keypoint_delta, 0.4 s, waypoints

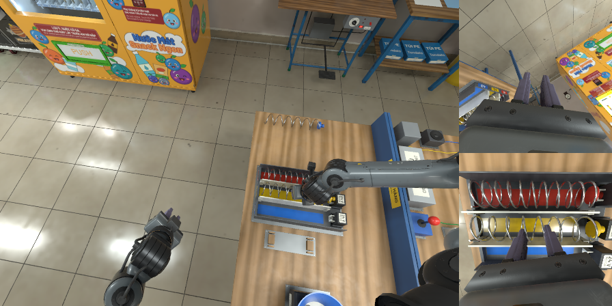R 276 847 244, 5 97 24, 100 -5 3, 36. L -184 719 130, -4 82 57, -63 -46 62, 24. Base. Camera 939, 0 90 44, 100 0 0

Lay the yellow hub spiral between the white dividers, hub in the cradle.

R501519499507499500493499500 L500500500
